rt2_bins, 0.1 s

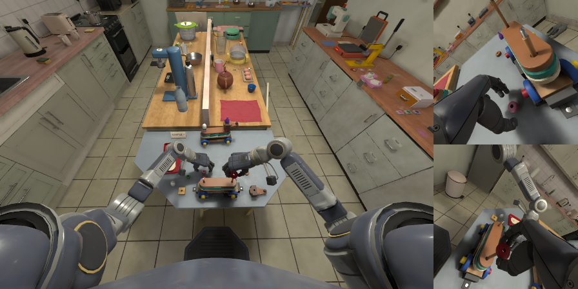R 366 -75 203, 1 9 -100, 6 99 9, 30, tips 15 22 124, 24 67 125, 6 68 125, -10 43 56, -22 42 51. L 468 74 36, 0 0 -100, -8 100 0, 55, tips 15 -12 124, 24 -81 125, 6 -81 125, -10 -40 66, -21 -39 59. Base. Head 0 54. Camera 106 0 794, 58 0 -82, 0 -100 0

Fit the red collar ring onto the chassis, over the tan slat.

0 128 128 125 128 128 128 213 128 128 128 128 128 128 128 128 128 128 128 128 128 128 128 128 128 124 128 128 128 134 128 126 128 128 130 128 128 130 128 128 128 128 128 128 128 128 128 128 128 128
